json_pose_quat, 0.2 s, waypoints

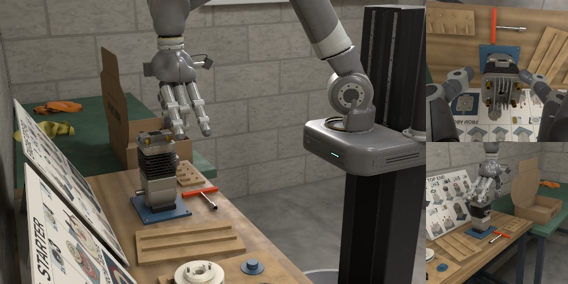R 593 39 1050, 0 2 -100, -1 100 2, 74, tips 0 -49 176, 30 125 157, 0 47 178, -30 124 157. Base. Camera 899 1035 1364, -35 -88 -33, -92 38 -2
{"arm": {"position": [0.593, 0.039, 1.050], "rotation": [0.001, -0.005, 1.000, 0.009], "gripper": 0.074, "thumb": [0.000, -0.049, 0.176], "index": [0.030, 0.125, 0.157], "middle": [0.000, 0.047, 0.178], "ring": [-0.030, 0.124, 0.157]}, "base": [0.000, 0.000, 0.000]}

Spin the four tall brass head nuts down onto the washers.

{"arm": {"position": [0.625, 0.038, 1.050], "rotation": [0.000, -0.005, 1.000, 0.009], "thumb": [0.000, -0.050, 0.175], "middle": [0.000, 0.048, 0.178]}}
